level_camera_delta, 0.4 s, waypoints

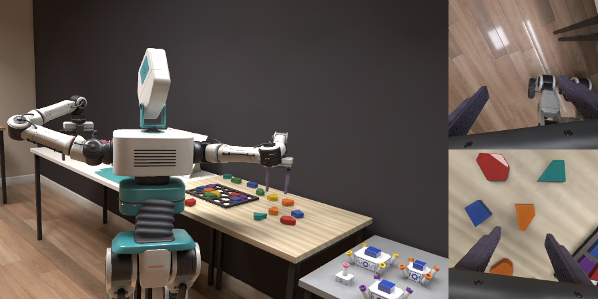R 283 544 1854, 0 100 0, -95 0 31, 80. L -667 430 1849, 0 100 0, 87 0 49, 128. Base. Camera 656, 1 19 98, 100 -5 0

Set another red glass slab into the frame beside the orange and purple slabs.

R501500497500501500500 L501499497500500500500 B421503455
